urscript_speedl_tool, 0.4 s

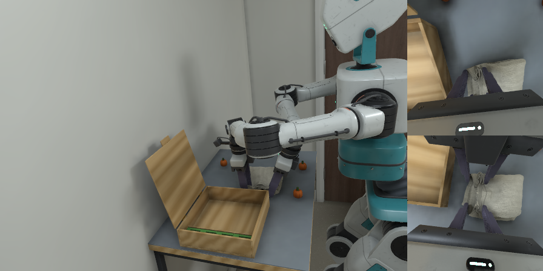R 172 591 951, -32 92 22, 38 -9 92, 42. L 84 592 980, 7 99 10, 34 -11 93, 46. Base. Camera 609, -5 34 94, 99 14 0

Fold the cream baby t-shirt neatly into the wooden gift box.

speedl(in_tool([0.000, 0.010, 0.001, 0.01, 0.00, 0.00]), a=5) # right
rq_move(188) # right
speedl(in_tool([0.001, 0.011, 0.002, -0.01, 0.00, 0.00]), a=5) # left
rq_move(189) # left
set_base([0.000, 0.000, 0.000])
